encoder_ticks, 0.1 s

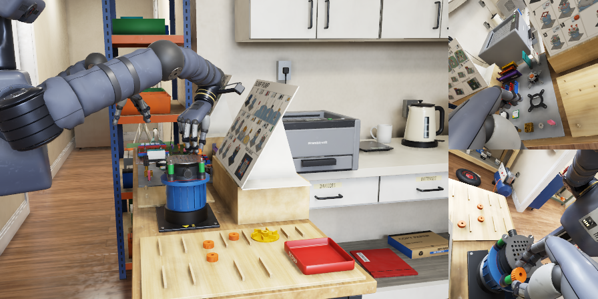R joints 111 -5 -130 48 144 -115 -167, 529 -57 197, -4 -1 -100, -88 -47 4, 18, tips 15 30 125, 24 63 125, 6 63 125, -11 43 56, -22 42 51. L joints 65 71 -41 126 70 -91 47, 472 306 240, 0 0 -100, -100 0 0, 96, tips 15 12 123, 21 -106 124, 4 -106 125, -13 -107 122, -28 -104 102. Torso joints 636. Base. Camera -62 -1149 446, 52 83 -20, 85 -53 -1
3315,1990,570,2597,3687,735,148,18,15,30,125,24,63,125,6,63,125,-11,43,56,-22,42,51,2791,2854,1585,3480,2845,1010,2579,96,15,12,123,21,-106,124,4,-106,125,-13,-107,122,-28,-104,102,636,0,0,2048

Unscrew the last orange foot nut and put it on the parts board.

3323,1990,572,2609,3679,737,146,3,15,43,120,23,58,123,6,59,123,-11,43,56,-21,42,52,2790,2856,1586,3482,2846,1011,2579,96,15,12,123,21,-106,124,4,-106,125,-13,-107,122,-28,-104,102,636,0,0,2048
